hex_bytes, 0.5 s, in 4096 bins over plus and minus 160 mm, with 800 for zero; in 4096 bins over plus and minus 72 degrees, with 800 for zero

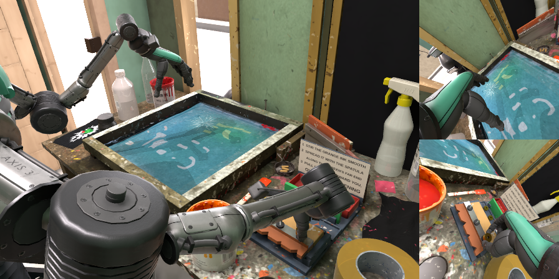R 152 515 486, -1 100 1, 17 -1 99, 8, tips 15 31 124, 16 63 125, 7 45 63, -10 43 56, -22 42 51. L -132 362 929, 0 100 0, -81 0 -59, 96, tips 15 12 123, 21 -106 124, 4 -106 125, -13 -107 122, -28 -104 102. Base. Camera 597, -3 51 86, 100 7 0

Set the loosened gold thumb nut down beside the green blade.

804806781800800800FFF7FC7F08077FD81A8077F380180A800800800800800800800800800800800800000800800800800800800800800800800800800800800800800800800
